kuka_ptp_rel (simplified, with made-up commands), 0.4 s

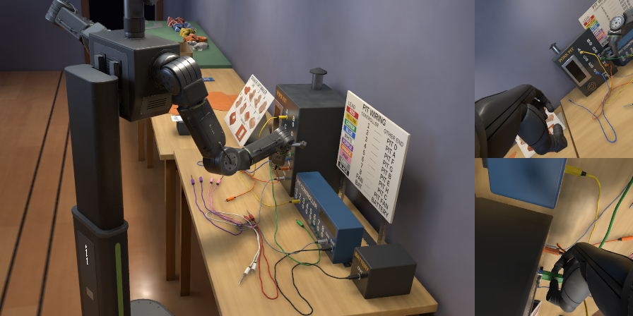R joints 16 14 -5 80 44 -64 148, 599 -184 165, 81 55 -18, -25 4 -97, 1, tips 10 29 90, 15 47 92, 6 38 52, -9 36 47, -18 35 43. L joints 24 106 -53 135 21 -7 64, 400 300 353, 29 -17 -94, -81 47 -34, 13, tips 14 -22 90, 14 -58 92, 5 -37 62, -8 -34 55, -18 -33 50. Torso joints 932. Base. Camera -832 -1374 994, 64 65 -42, 73 -68 5

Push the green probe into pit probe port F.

R: PTP_REL {A1 5.36, A2 0.07, A3 -5.79, A4 -1.26, A5 -11.37, A6 -9.48, A7 6.99}
R: GRIP(0.0)
L: PTP_REL {A1 -0.23, A2 -0.04, A3 0.28, A4 0.02, A5 0.11, A6 -0.11, A7 -0.05}
L: GRIP(13.4)
